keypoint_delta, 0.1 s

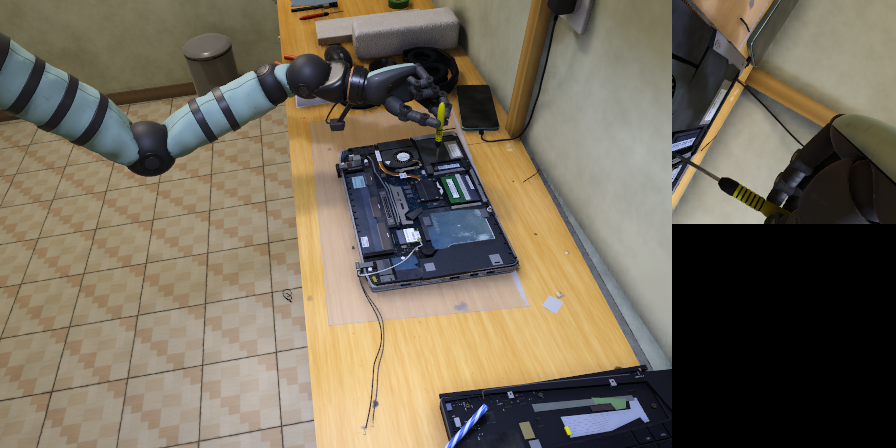R 134 485 688, 65 18 -73, 74 2 67, 4, tips 15 36 124, 21 55 125, 5 55 125, -12 43 56, -28 40 51. Base. Camera 610, -6 73 69, 100 8 0

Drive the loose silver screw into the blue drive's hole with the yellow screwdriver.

R488500487530500526519500524t505532484i498480490m500484490r500500501l500500500 B500500500
